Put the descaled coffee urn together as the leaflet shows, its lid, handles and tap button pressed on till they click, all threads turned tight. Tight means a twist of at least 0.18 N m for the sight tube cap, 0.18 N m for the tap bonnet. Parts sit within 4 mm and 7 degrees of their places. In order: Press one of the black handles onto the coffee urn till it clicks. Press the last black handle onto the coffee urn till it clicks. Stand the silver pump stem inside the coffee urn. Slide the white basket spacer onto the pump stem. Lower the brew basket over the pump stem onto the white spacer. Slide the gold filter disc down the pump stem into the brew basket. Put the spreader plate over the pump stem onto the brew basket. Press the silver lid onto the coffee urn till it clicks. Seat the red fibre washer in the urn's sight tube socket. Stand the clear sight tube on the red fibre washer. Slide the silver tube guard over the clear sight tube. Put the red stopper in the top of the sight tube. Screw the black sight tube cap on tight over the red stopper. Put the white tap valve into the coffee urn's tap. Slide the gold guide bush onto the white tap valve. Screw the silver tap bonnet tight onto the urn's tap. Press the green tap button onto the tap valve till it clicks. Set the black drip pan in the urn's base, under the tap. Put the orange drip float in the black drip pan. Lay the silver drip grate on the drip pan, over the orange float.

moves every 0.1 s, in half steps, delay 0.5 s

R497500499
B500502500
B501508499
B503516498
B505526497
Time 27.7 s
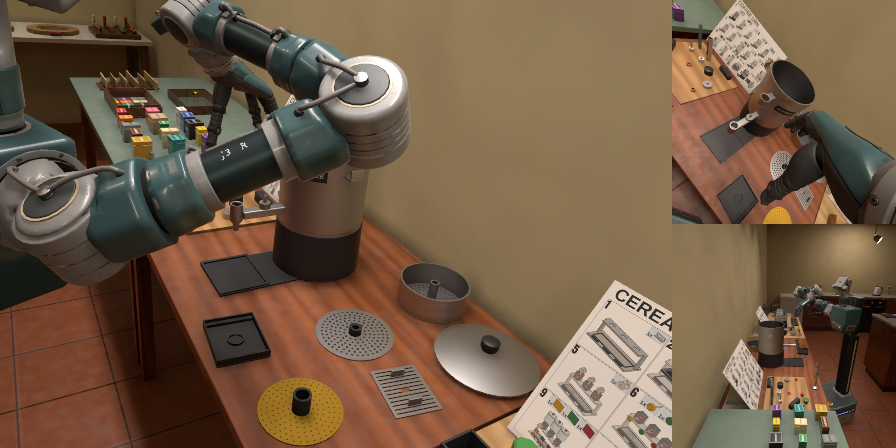C527 R471572463500600499561501579096t515488623i521606624m504606625r487607622l472604602e518537391

B507534496
B508542495
B509548494
R497498499 B510554494
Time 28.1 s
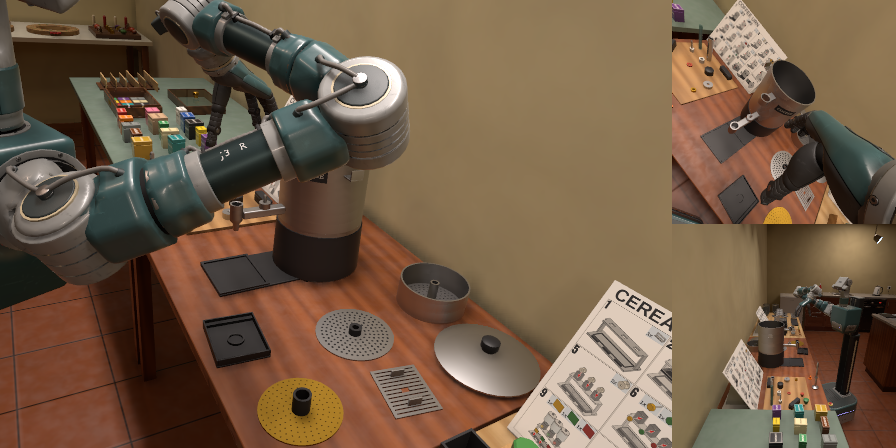C527 R471572464499600499562501579096t515488623i521606624m504606625r487607622l472604602e517537391

B512560493
B513565493
R496500501 B513568492
B513571492
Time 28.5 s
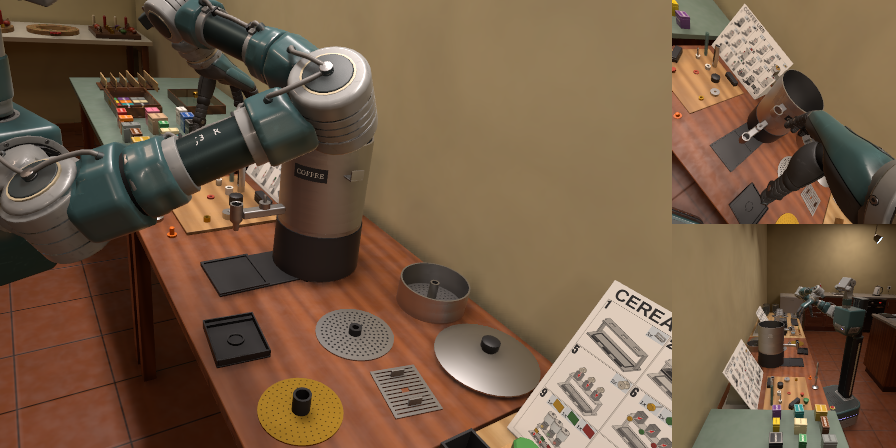C527 R461572475499600499562501578096t515488623i521606624m504606625r487607622l472604602e508537401

B514573491
B515574491
B515573491
B514572491
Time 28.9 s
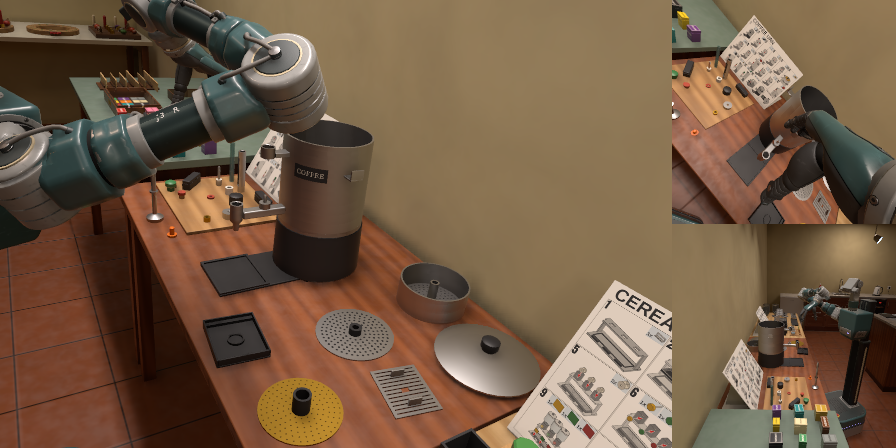C527 R446572493499600499564501577096t515488623i521606624m504606625r487607622l472604602e492537417

B513570491
B513568492
B512563493
B511558493
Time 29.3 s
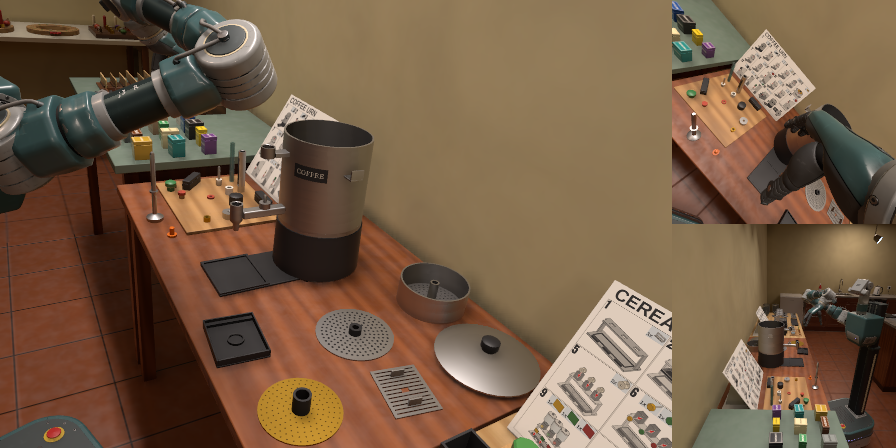C527 R429572514500600499566501575096t515488623i521606624m504606625r487607622l472604602e473537437

B510552494
B509546494
B507539496
B506531496
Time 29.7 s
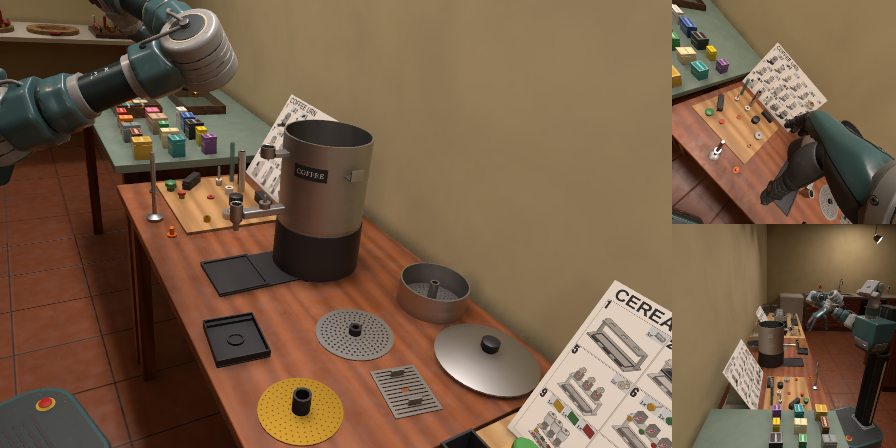C527 R414572533499600499568501574096t515488623i521606624m504606625r487607622l472604602e455537457

B504523497
B503514498
hold
hold
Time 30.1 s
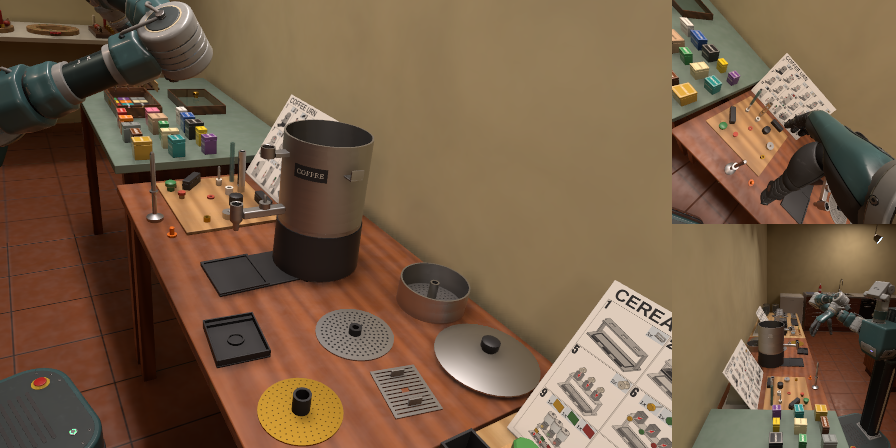C527 R401572551499600499569501572096t515488623i521606624m504606625r487607622l472604602e442537473

hold
B500501500
Ri501500500r500492501l500499501
Ri502500500m501500500r500462496l502480507
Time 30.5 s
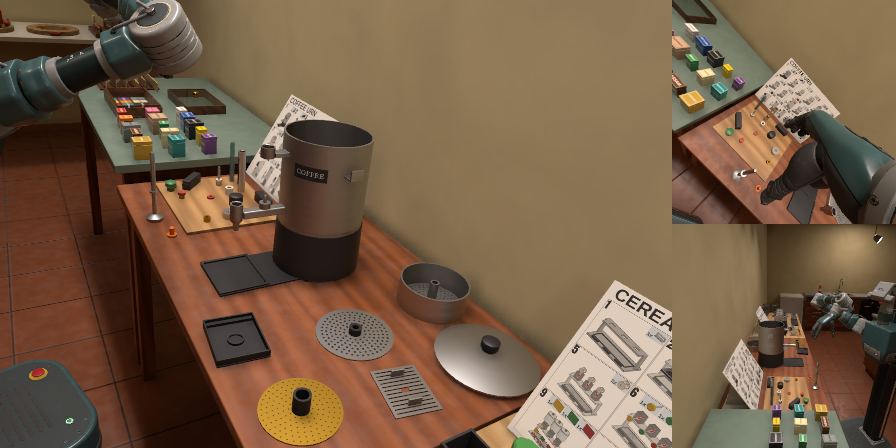C527 R396572558500600499569501572096t515488623i521606624m504606625r487607622l472604602e435537480

Rm502500500r502437471l505448499
Ri502500500m502500500r502445450l507437472
Rr502471450l505456452
Rr501494474l502485459
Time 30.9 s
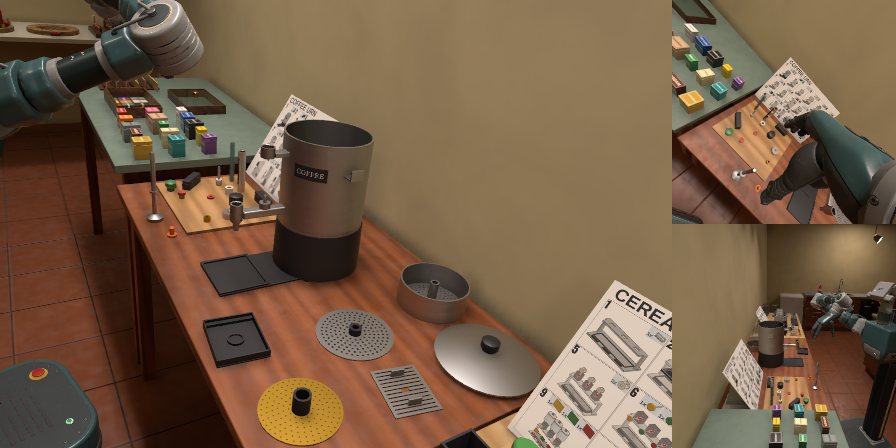C527 R397572557499600499569501572096t515488623i521606624m504606625r487607622l472604602e435537480

Rl500500480
Rr501500498
R503506503499496498500t500505501i500496501m500495500r500501496l501500498
R516518509499490496500t500508502i500493502m500496500r500500496l501500498
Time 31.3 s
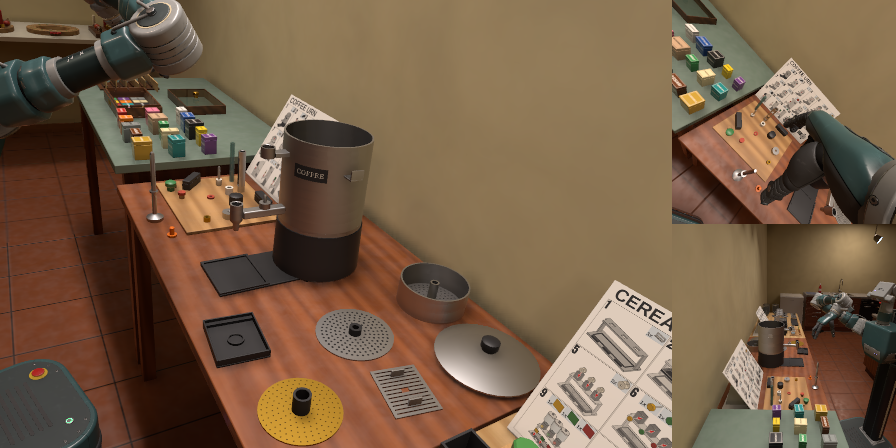C527 R397572558499600499569501572096t515488623i523605624m506606625r489541585l478544591e435537481

R533534515500482494500t500501500i500497501m500498500r500500498l500500499
R546548521500476494500t500501500m500499500
R556558524499470492500t500499500m500499500
R563566528500466489500
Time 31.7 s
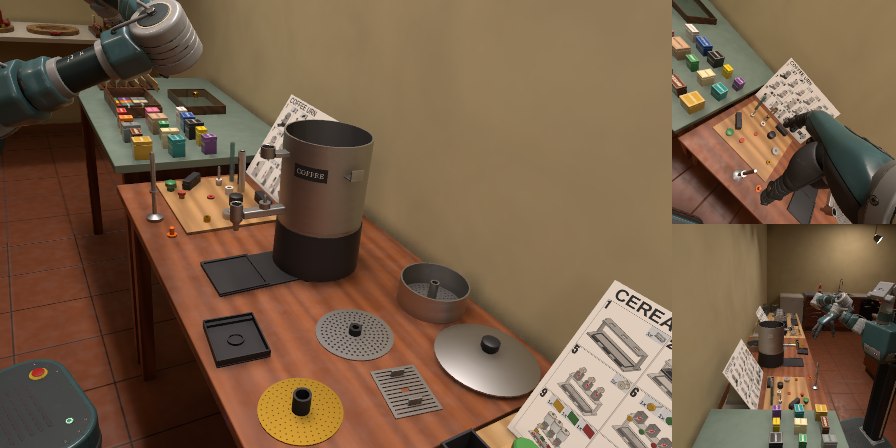C527 R397572558500600499569501572096t515488623i524605624m506606625r490540569l478539560e435537481

R569570530500464487500
R569572530500464489500e514556467
R569572530500464489500e511552471
R569570532500462487500e509548478
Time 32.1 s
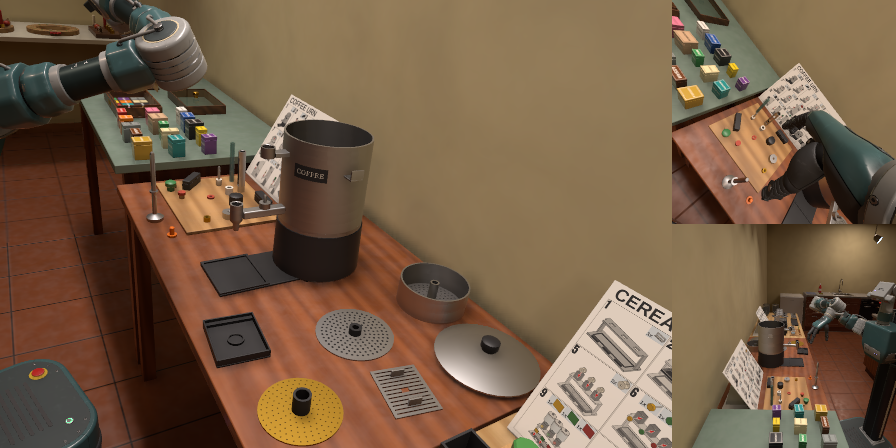C527 R404580561503600499559499581095t515492624i524601626m506603625r490540566l478539559e438543478

R571572531500462487500e506544483
R571572531500462489500
R570572530500462489500
R569570530500462489500
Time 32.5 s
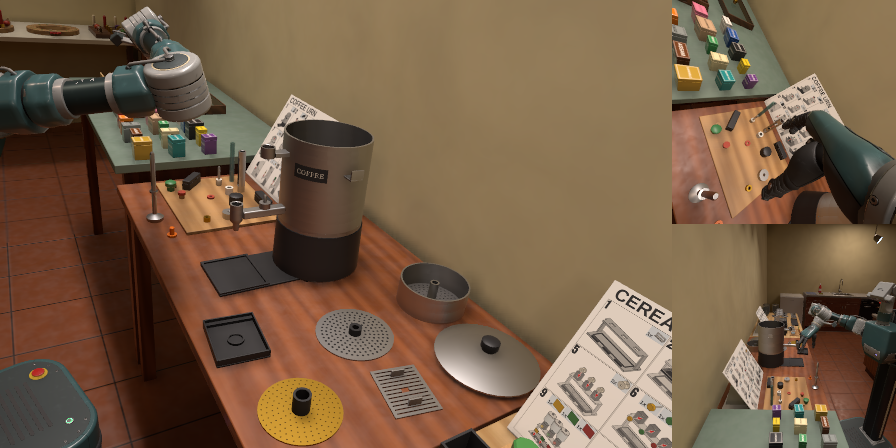C527 R419594568511599500536496593094t515492624i524602626m506602625r490540566l478539559e442555473

R569572530500464489500
R569572532500464489500
R569572530500462487500
R569570530500462487500
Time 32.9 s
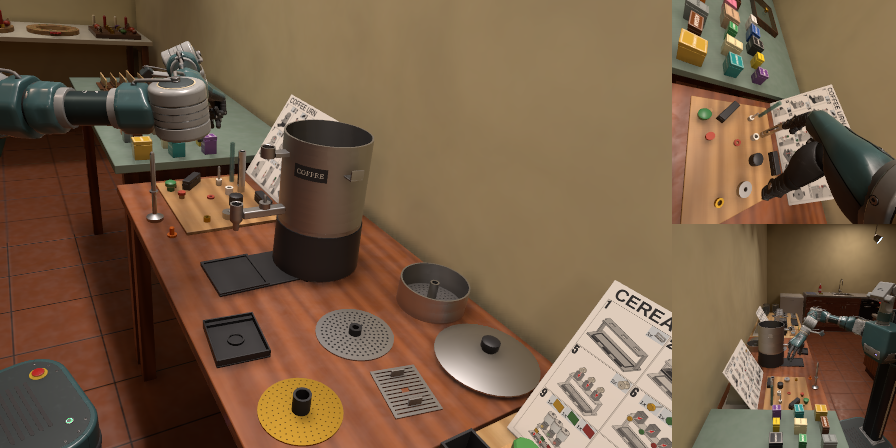C527 R434609574518598503509496599094t515492624i524602626m506602625r490540566l478539559e443564469

R566572529500464489500
R562572529500466489500
R553568523500470489500
R540560517501476491500e490538542
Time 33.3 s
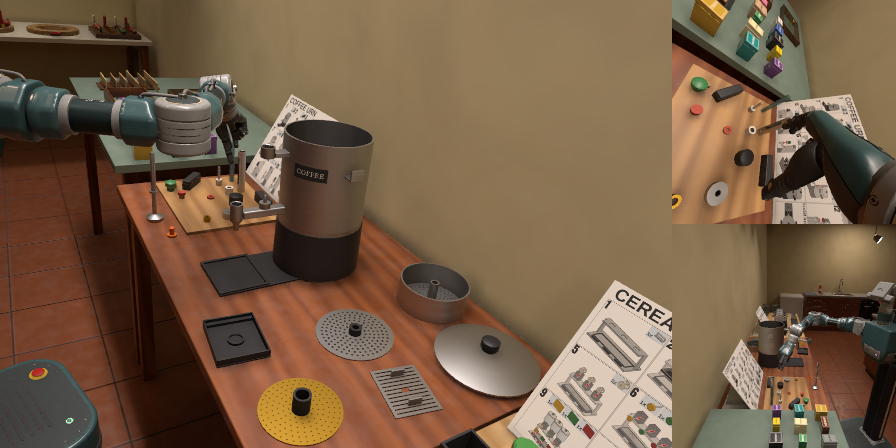C527 R449624581523597508483496598094t515492624i524602626m506602625r490540566l478539559e444572472

R525550510500484494500
R513538506501492496500
R503526501
hold
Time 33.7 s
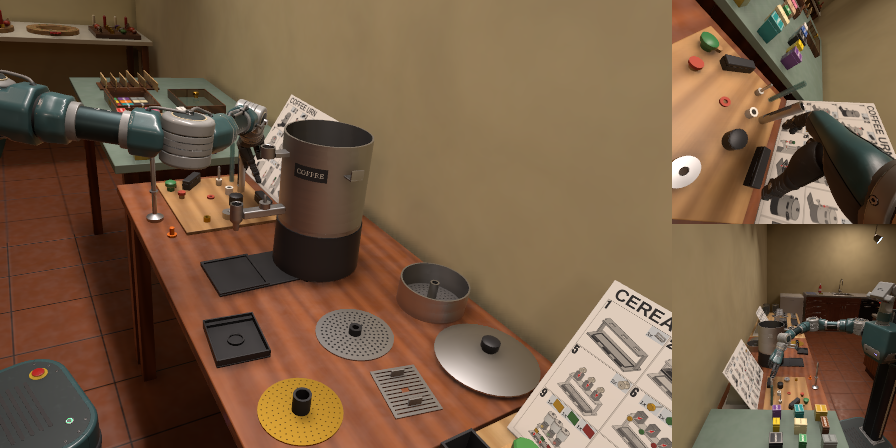C527 R463639587527595514459499591094t515492624i524602626m506602625r490540566l478539559e443582480

R498502501
hold
hold
R496498499
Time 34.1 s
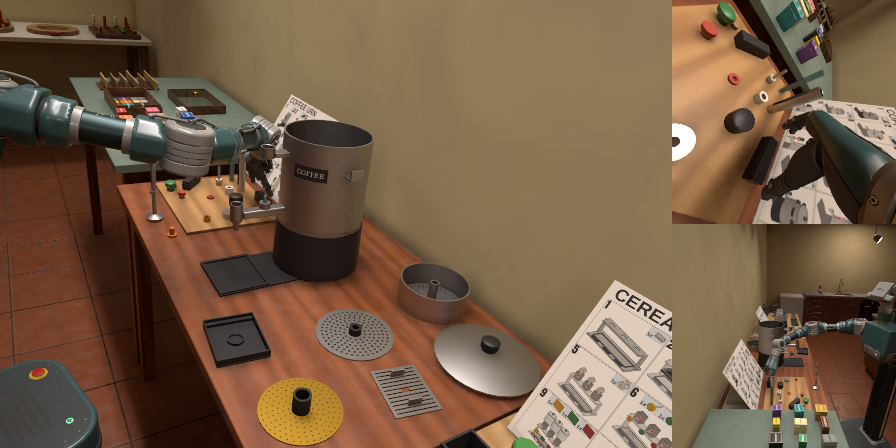C527 R468648589529594517450500587094t515492624i524602626m506602625r490540566l478539559e441588487

hold
R499508496
R501524491500498500500
R502536489
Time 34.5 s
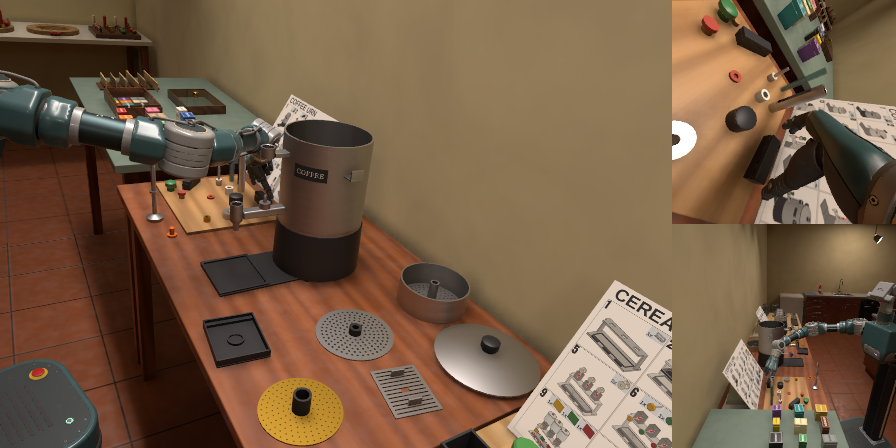C527 R468650589529594517450500587094t515492624i524602626m506602625r490540566l478539559e441589487

R500536494
R497524499
hold
R497502499
hold
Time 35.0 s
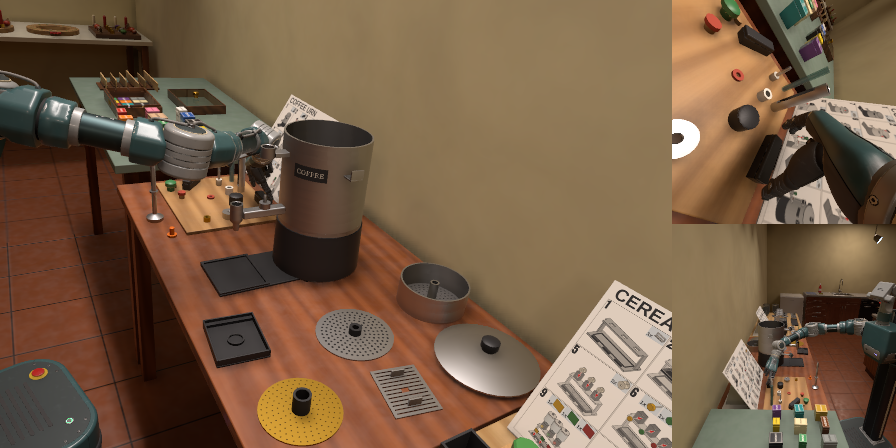C527 R468651589529594517450500587094t515492624i524602626m506602625r490540566l478539559e441590487

hold
hold
hold
R496496499
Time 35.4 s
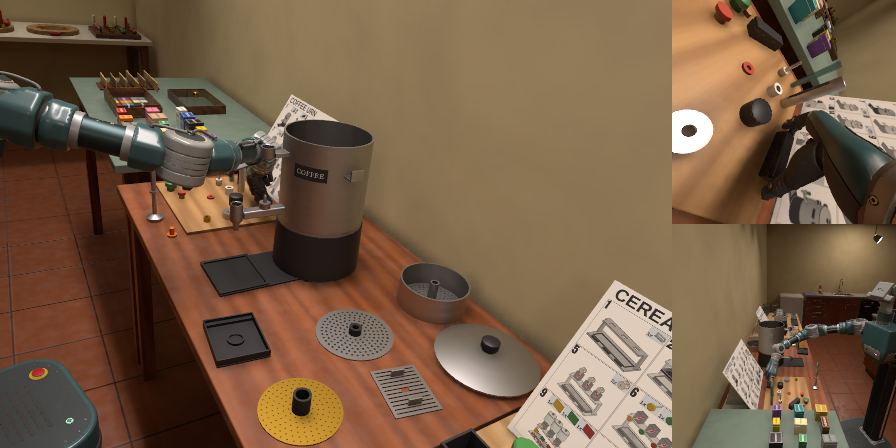C527 R469657588529594517449500586094t515492624i524602626m506602625r490540566l478539559e440593487

hold
R496496499
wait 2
Rt500502500i500498500m500497500
Rt500508500i500492500m500492500
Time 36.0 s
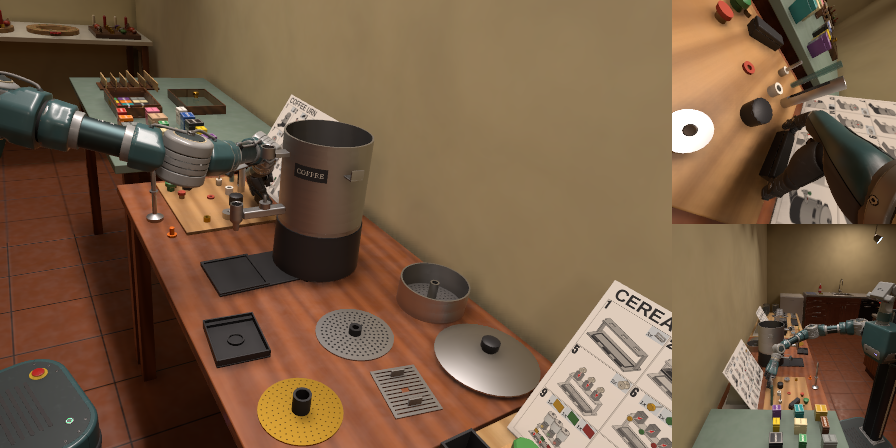C527 R469657588529594517449500586094t515492624i524602626m506602625r490540566l478539559e440594487

Rt500511500i500489500m500488500
Rt500511500i500490500m500488500
Rt500501500i500501500m500499500
Rt500512501i499497501m500496500r500501499l501501499
Rt501525500i499491501m500491499r500500497l501501498
Rt501533498i499485500m500485498l501501497
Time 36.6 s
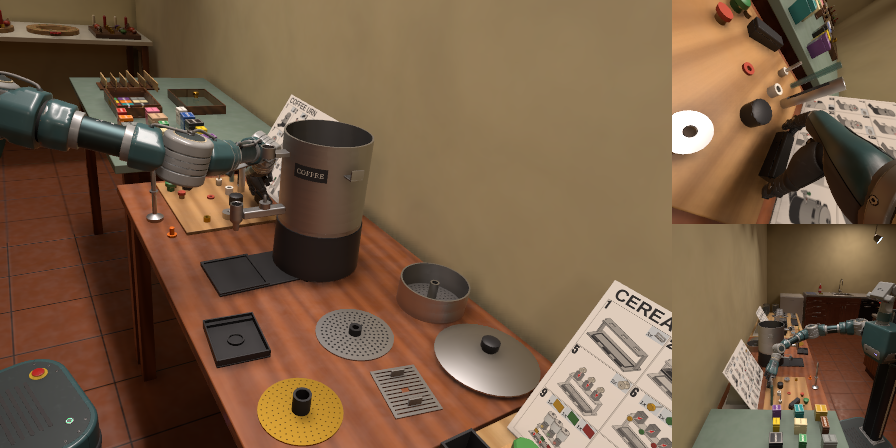C527 R469657588529594517449500586088t515495625i524598626m506599625r490540566l478539559e440593487

R497494499i499485500m500484498r500500497
R497476499t501532497i499484500m500483498r500500497l500500498
R499454498500502500500r500500497l500500498
R502434493500512500500r500500497l500500498e510458481
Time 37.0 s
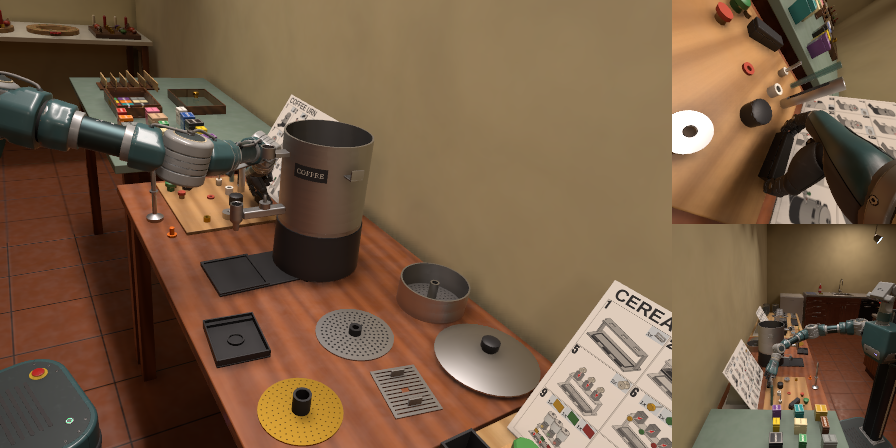C527 R469657588529594517449500586077t515500625i524593626m506593625r490540566l478539559e440593487

R507424485500522500500r500500497l500501498
R511418477500532500500
R512420474500536500500r500501497l500501498
R514424474500538500500
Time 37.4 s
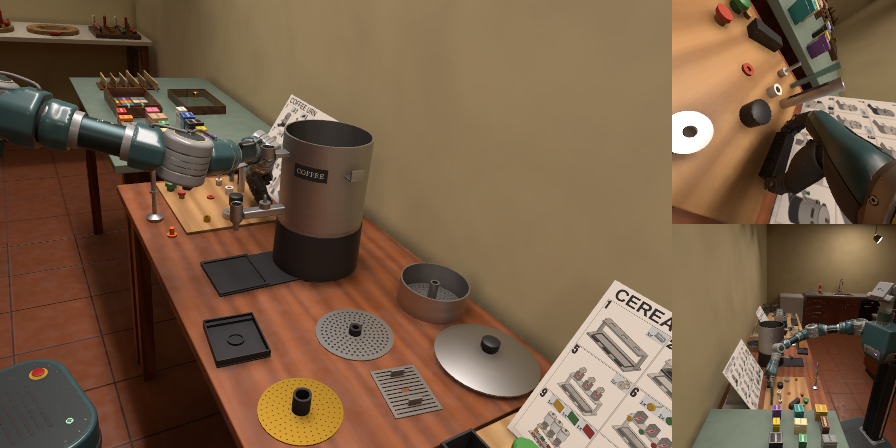C527 R469656588529594517449500586074t515503625i523592626m506592625r490540562l479540556e440593486

R514426476500540500500
R514428474500540500500r499501499l500501499
R514426474500540500500e500452483
R516428473500540500500e500456487
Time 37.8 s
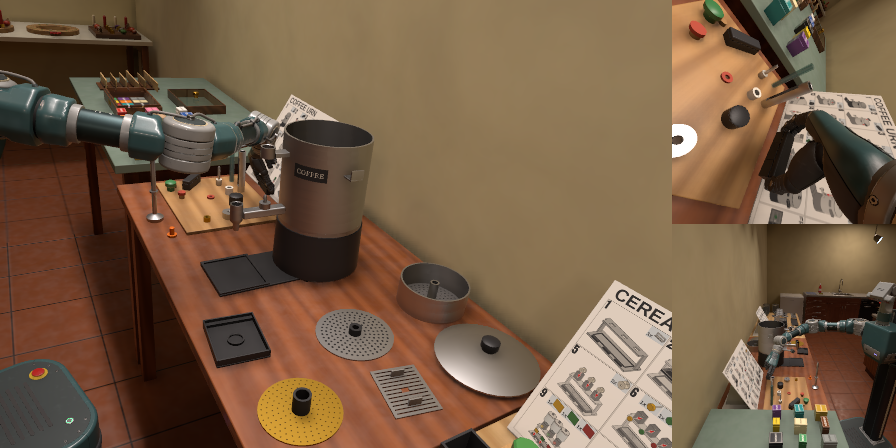C527 R471641585531594513462500592074t515503625i524592626m506592625r490540559l479541553e443583481

R516428473500540500500r500502499l500500499
R516428473500538500500
R514430474498538501500
R516428473498540501500
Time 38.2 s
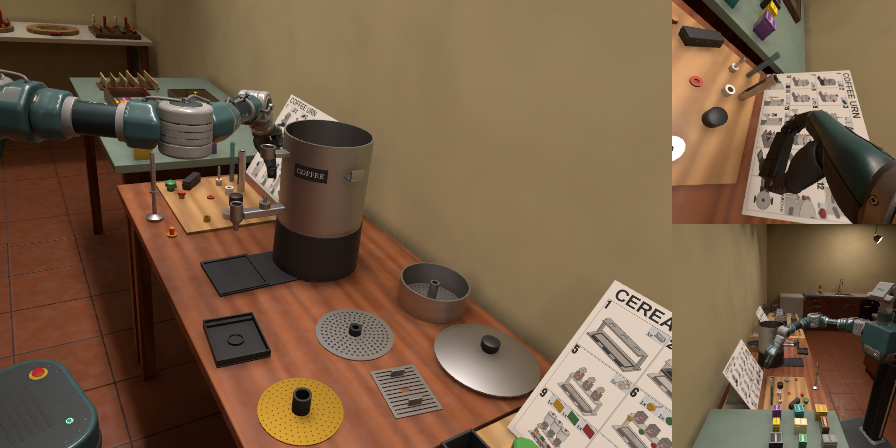C527 R474626579533594504488500599074t515503625i524592626m506592625r490541557l478541552e444574475

R514428474499540498500
R516430473499540498500
R518432472500538500500e495466508
R519434472498538501500e491460512
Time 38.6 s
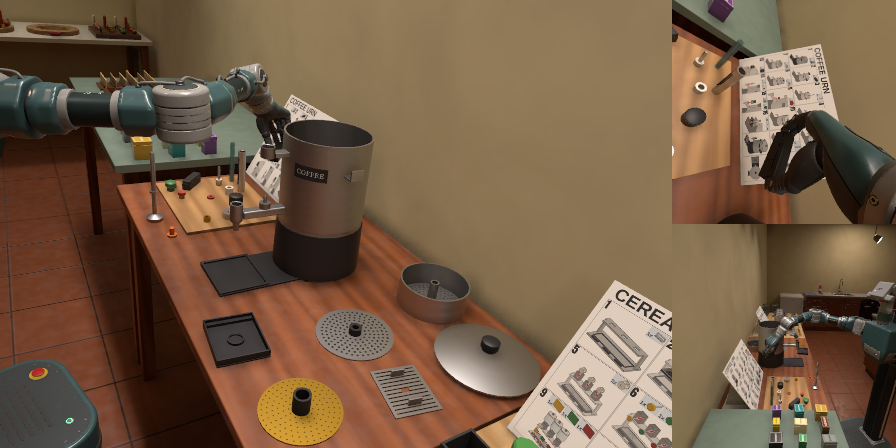C527 R478612573533594495516500599074t515503625i524592626m506592625r490543556l478542551e443566472

R518436468498540501500e492464514
R520440467499540498500
R521442465499540498500
R522452462499538498500
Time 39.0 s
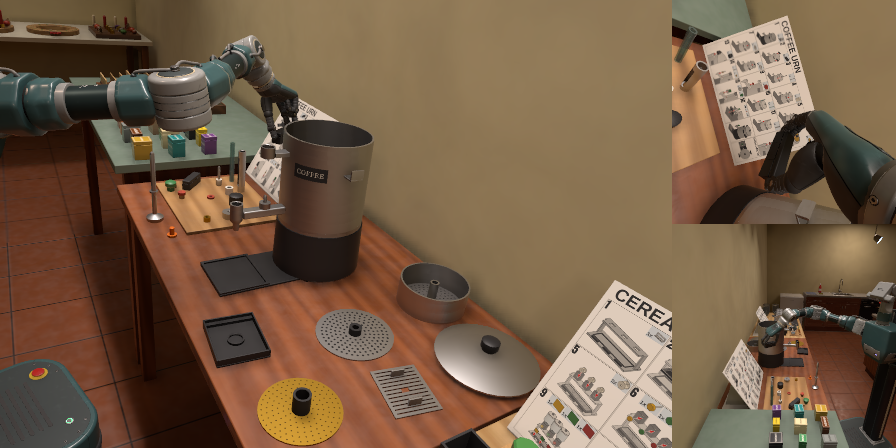C527 R481600568531594487540500592074t515503625i524592626m506592625r490543556l478542551e443559472

R524464461500534500500
R522492462498528501500
R520514467498522501500
R511528479499514498500
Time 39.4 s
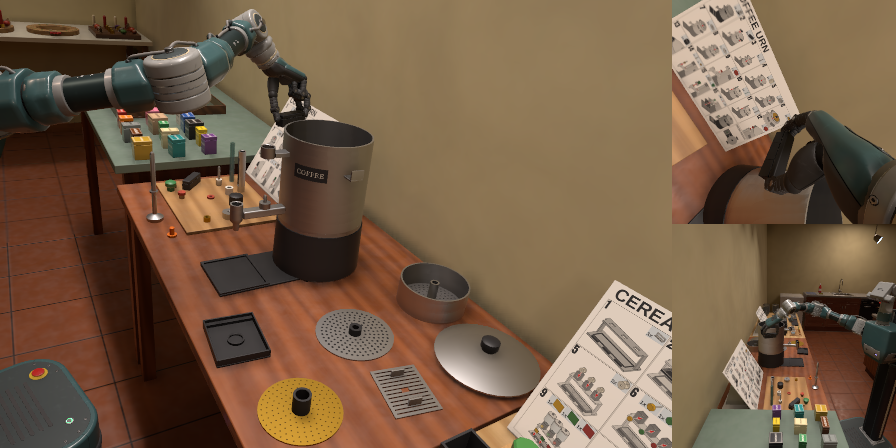C527 R486585561525594477566501575074t515503625i524592626m506592625r490543556l478542551e441552474

R503528490
R497518499
R496508499
hold
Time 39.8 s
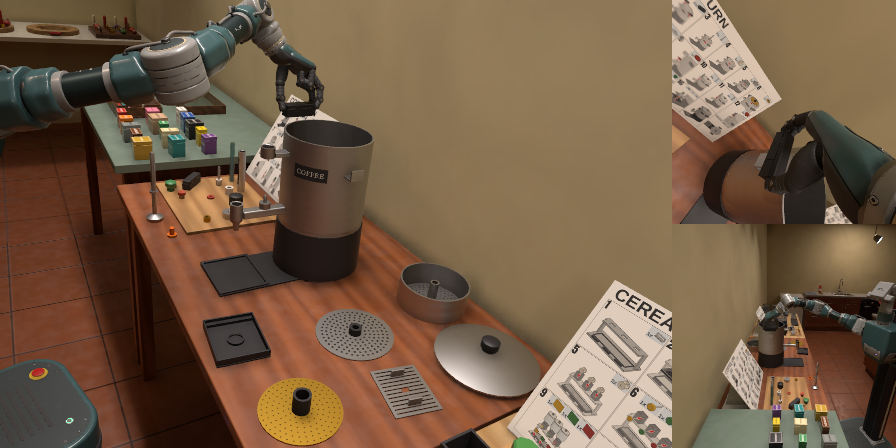C527 R491579553518594472583501556074t515503625i524592626m506592625r490543556l478542551e440549475

hold
hold
R498500501
R498504501500502500500
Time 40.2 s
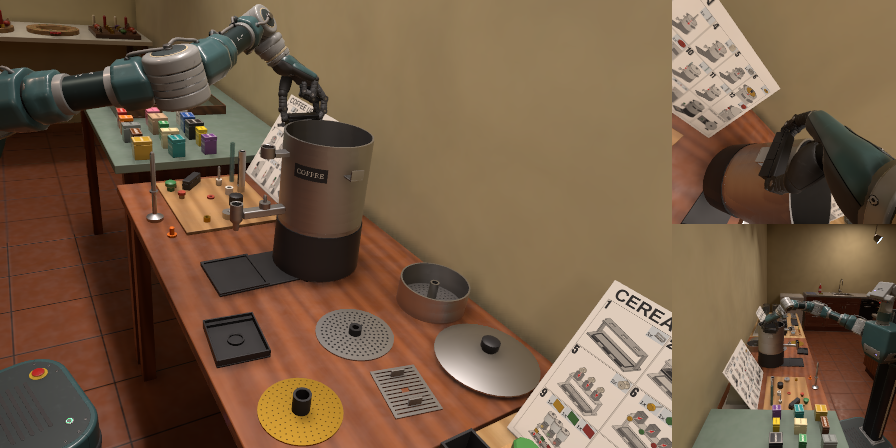C527 R493584550517594471586500551074t515503625i524592626m506592625r490543556l478542551e441552473

R496508499
R496508499
R496508499
R496508499
R496508499e500498500
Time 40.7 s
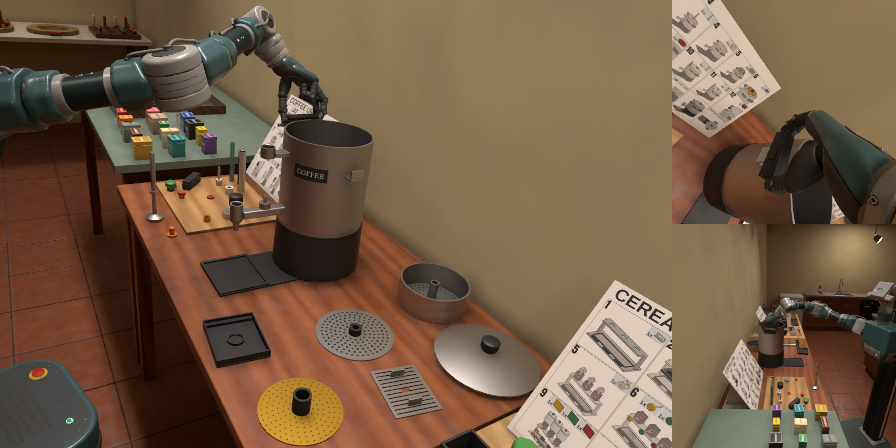C527 R493585550517594471586500551074t515503625i524592626m506592625r490543556l478542551e441552473

R497506499
R496504501
R496508501
R498510501
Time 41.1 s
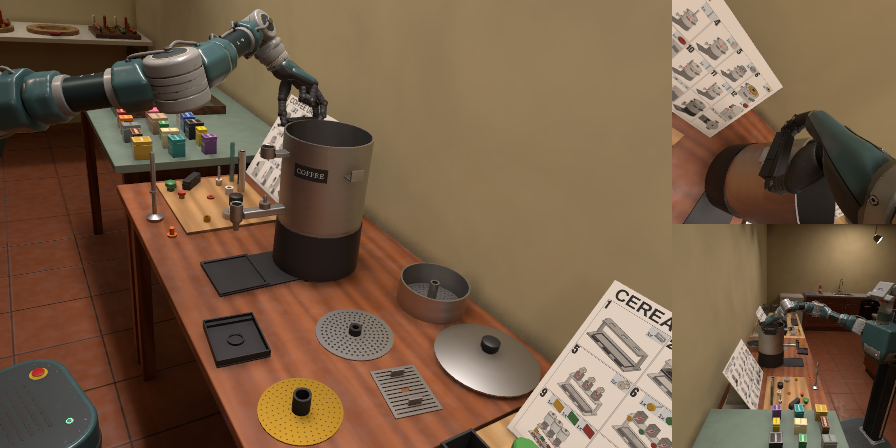C527 R493587550517594470586501550074t515503625i524592626m506592625r490543556l478542551e441553473

R497514499
R497514499
hold
hold
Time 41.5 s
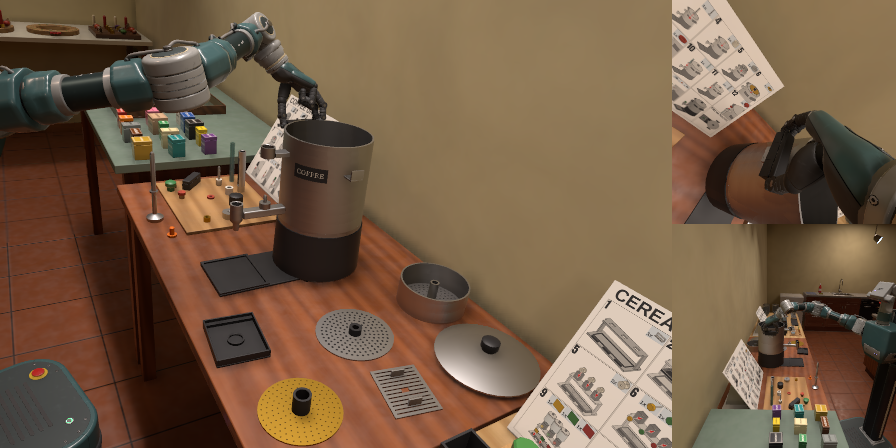C527 R493588550517594471586500550074t515503625i523592626m506592625r490543556l478542551e441552473

R499510498
R497502499500500500500
R497496499t504532497i500485500m499484499
R497496497
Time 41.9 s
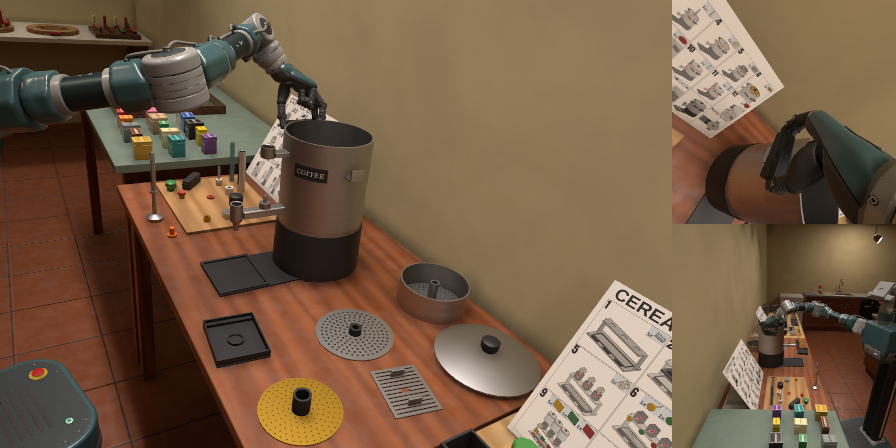C527 R493588550518594471586499550074t514503625i523592626m506592625r490543556l478542551e441553472

hold
R494496500
R492498503
R493500505
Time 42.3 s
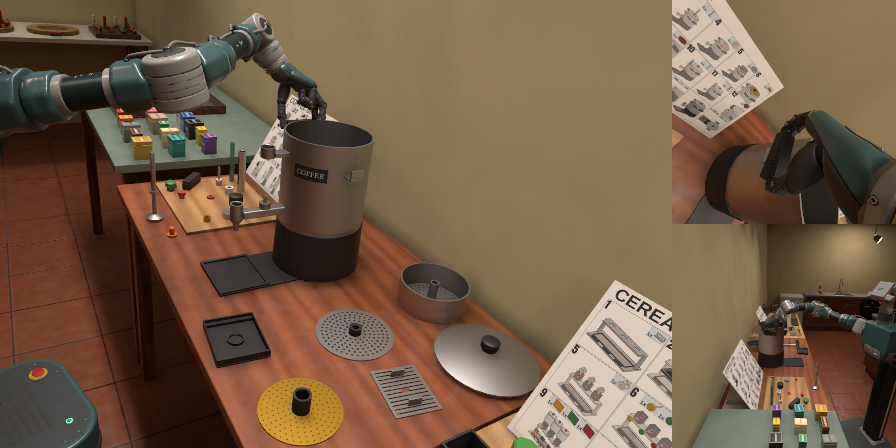C527 R493588550518594471586499550074t514503625i523591626m506592625r490543556l478542551e441553473

R493504505
R494506502
hold
R496506501
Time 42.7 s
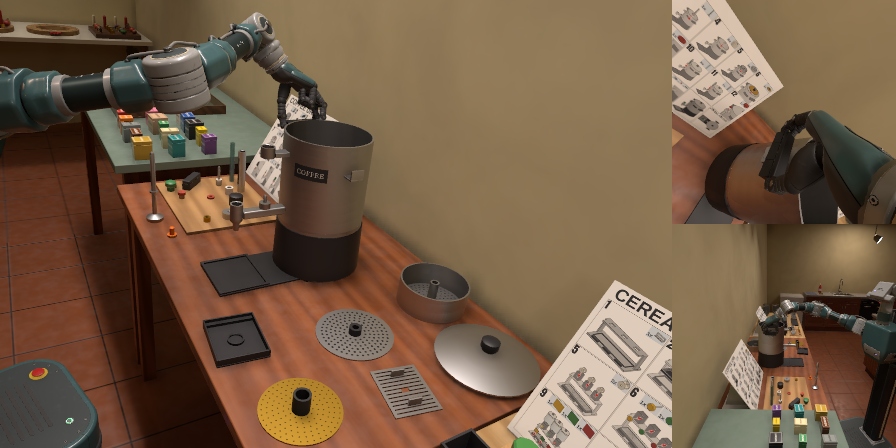C527 R493588550518594471586499550074t515503625i523592626m505592625r490543556l478542551e441553472

hold
R497504503
R499504503
R501502502
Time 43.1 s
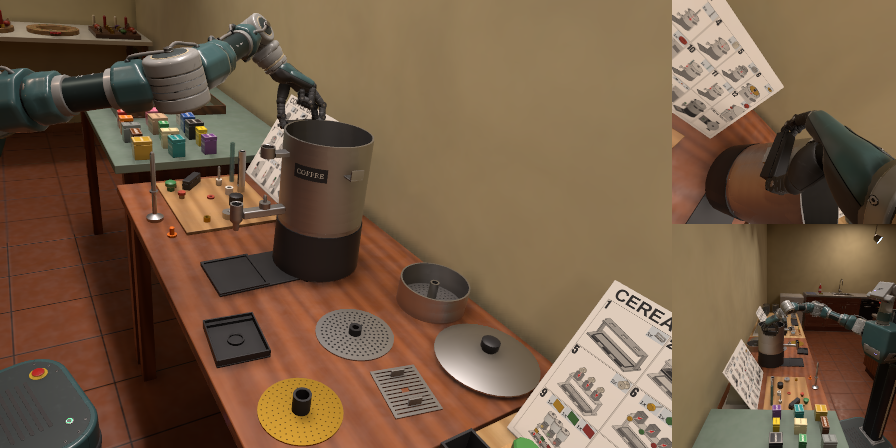C527 R493588550518594471586499550074t514503625i523592626m505592625r490543556l478542551e441553472

R500500500
R499502498
R499500498
R497498497
